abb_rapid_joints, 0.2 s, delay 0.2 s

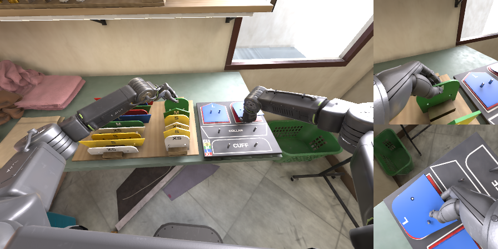R joints 84 35 -111 73 70 -56 -152, 659 -249 48, 81 13 -58, -50 -39 -78, 0, tips 13 34 104, 18 46 104, 4 43 105, -11 41 102, -24 43 92. L joints 58 38 -63 88 -129 46 -111, 638 98 127, 8 -59 -80, -99 -14 0, 0, tips 13 -32 105, 20 -44 105, 5 -44 105, -8 -34 54, -18 -33 49. Torso joints 719. Base. Head 4 51. Camera 128 6 583, 63 5 -78, 8 -100 0
T_ROB_R: MoveAbsJ [84.5,35.2,-110.9,73.4,70.0,-56.4,-152.0], vmax, fine, tool0;
T_ROB_R: g_MoveTo 0.0;
T_ROB_R: Set_thumb [12.7,33.8,103.9];
T_ROB_R: Set_index [18.0,46.2,104.4];
T_ROB_R: Set_middle [4.3,42.9,104.7];
T_ROB_R: Set_ring [-10.7,40.9,102.0];
T_ROB_R: Set_little [-23.6,42.8,91.7];
T_ROB_L: MoveAbsJ [57.7,38.0,-63.0,88.4,-129.2,45.9,-111.0], vmax, fine, tool0;
T_ROB_L: g_MoveTo 0.0;
T_ROB_L: Set_thumb [12.9,-31.9,104.6];
T_ROB_L: Set_index [19.6,-43.9,105.1];
T_ROB_L: Set_middle [4.9,-44.3,104.8];
T_ROB_L: Set_ring [-8.4,-33.9,54.5];
T_ROB_L: Set_little [-17.6,-33.1,49.5];
Set_torso [718.9];
Set_base [0.0,0.0,0.0];
Set_head [4.4,51.0];

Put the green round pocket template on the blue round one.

T_ROB_R: MoveAbsJ [84.2,31.9,-109.8,67.1,76.8,-61.1,-159.1], vmax, fine, tool0;
T_ROB_R: Set_thumb [13.2,32.9,103.6];
T_ROB_R: Set_index [17.9,48.1,104.4];
T_ROB_R: Set_middle [4.4,45.9,104.3];
T_ROB_R: Set_ring [-10.6,43.0,102.4];
T_ROB_R: Set_little [-23.8,45.1,91.8];
T_ROB_L: MoveAbsJ [58.8,38.0,-62.8,88.7,-128.1,47.0,-111.3], vmax, fine, tool0;
T_ROB_L: Set_thumb [18.9,-68.9,81.6];
T_ROB_L: Set_index [14.8,-25.9,94.9];
T_ROB_L: Set_middle [3.9,-28.3,94.8];
T_ROB_L: Set_ring [-8.3,-34.0,51.4];
T_ROB_L: Set_little [-17.7,-33.2,46.4];
Set_base [0.1,-0.2,0.0];
Set_head [4.5,51.0];
